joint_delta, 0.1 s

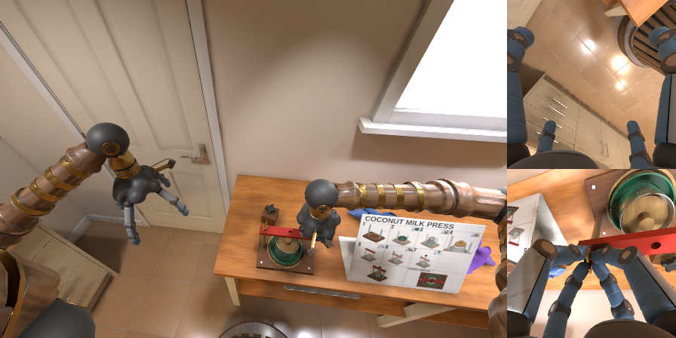R joints 48 81 -107 137 63 -97 62, 482 -184 1079, 16 -20 -97, 87 50 4, 16, tips 0 -21 177, 12 1 177, 1 15 177, -18 0 178. L joints -96 -66 102 138 82 -115 140, 444 386 1194, 0 0 -100, 0 -100 0, 195, tips 0 110 179, 110 0 179, 0 -110 179, -110 0 179. Torso joints 502. Base. Camera 117 10 1749, 70 8 -71, 11 -99 0

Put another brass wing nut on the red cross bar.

R499497495498494502501486t501501499i489500494m498493496r509504496 B500500500
